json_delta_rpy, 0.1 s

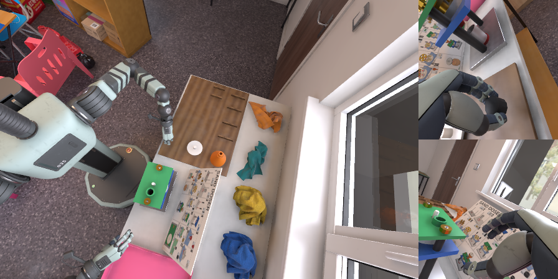R 481 -98 987, -14 64 -75, 49 71 51, 50, tips 13 8 105, 20 71 105, 5 71 105, -8 34 55. L 284 348 790, 0 0 -100, -72 69 0, 19, tips 13 -23 104, 20 -55 105, 5 -53 105, -8 -34 51. Base. Camera 625 131 1829, -14 33 -93, 79 60 10

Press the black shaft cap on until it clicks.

{"right": {"grip": 0.62}, "left": {"position": {"x": 10.4, "y": -7.2, "z": 18.9}, "rotation": {"roll": 0.0, "pitch": 0.1, "yaw": 3.2}, "grip": 0.05, "index": {"index_x": -0.3, "index_y": 0.9, "index_z": -0.1}, "middle": {"middle_x": 0.3, "middle_y": 1.4, "middle_z": -0.2}}}
